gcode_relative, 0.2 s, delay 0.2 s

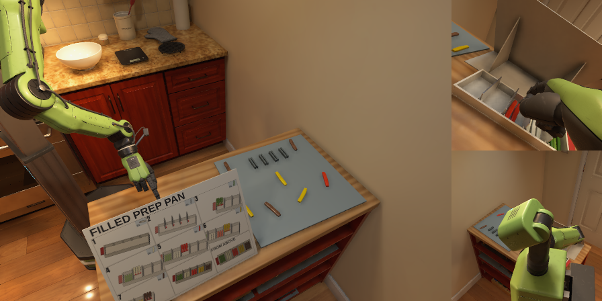R 62 -551 89, 0 -14 -99, -38 -92 13, 0, tips 34 81 95, 30 116 119, 6 39 71, -10 36 67. Base. Camera -207 -1135 830, 55 46 -69, 63 -77 -1

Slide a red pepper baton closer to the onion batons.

G91 G1 X-1.0 Y-1.2 Z-5.7 A0.4 B0.0 C-0.2 S0.0
M100 (thumb) 0.0 -1.0 0.4
M100 (middle) 0.1 0.1 -1.6
